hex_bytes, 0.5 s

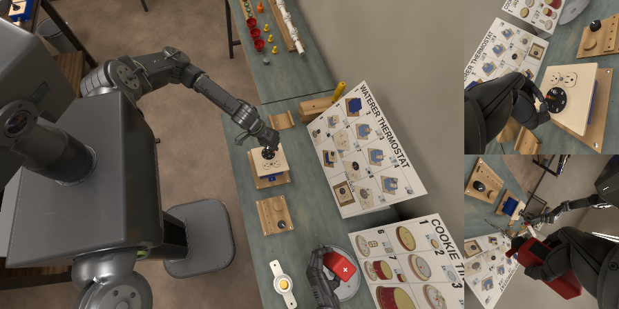R 213 662 -1, 66 26 71, -73 0 68, 35, tips 20 11 104, 17 61 106, 2 58 106, -10 56 102, -24 83 88. L 94 838 391, 5 99 11, -91 -1 41, 0, tips 14 -29 91, 16 -45 92, 6 -37 57, -8 -35 51, -17 -33 47. Base. Camera 953, -5 92 40, 100 6 0

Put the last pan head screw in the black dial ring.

800800800800800800BEC8008008008008008008008008008008008008008008007FE7FC8178258067FCFFF800800800800800800800800800800800800800800800800800800
